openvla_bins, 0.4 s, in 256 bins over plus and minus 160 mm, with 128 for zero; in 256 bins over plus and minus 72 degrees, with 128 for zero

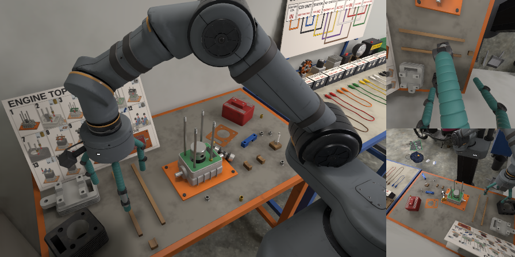R -178 145 628, -1 76 65, 99 10 -10, 124. Base. Camera 684, 2 -76 -65

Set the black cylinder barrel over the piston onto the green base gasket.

74 175 134 128 132 130 246 128 128 128
